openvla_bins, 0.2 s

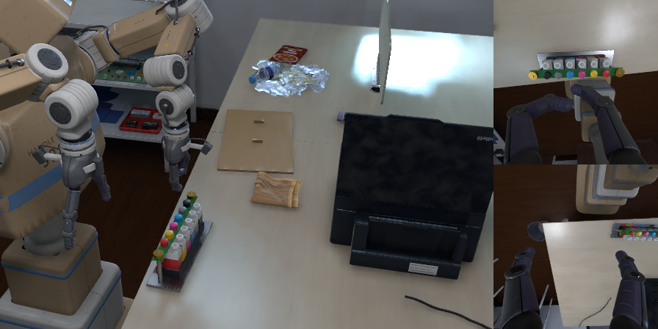R -294 97 1138, -2 84 55, 25 -53 81, 126, tips 0 -74 146, 0 74 147. L -168 53 1514, -2 84 54, -24 52 -82, 0, tips 0 0 146, 0 -12 109. Base. Camera 1094, 2 -84 -55

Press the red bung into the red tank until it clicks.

128 128 128 128 128 128 255 128 128 128 128 128 128 128 128 128 128 128 128 0 128 128 128 128 128 128 128 128 128
